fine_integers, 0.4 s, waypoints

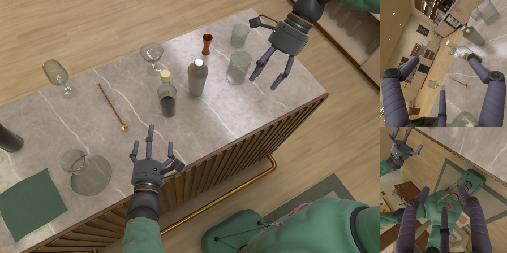R 522 -45 471, -22 56 -80, 78 -39 -49, 63. L 558 271 349, 85 -51 -16, -51 -70 -49, 102. Camera 264 341 1047, 35 -23 -91, -48 -87 4
52218,-4541,47070,-21913,-11916,-1067,6293,55755,27147,34855,20510,-12061,20348,10200

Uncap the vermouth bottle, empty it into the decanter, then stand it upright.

57974,2611,41947,-26196,-13953,419,6293,66435,18828,25319,19277,-13729,22604,10200
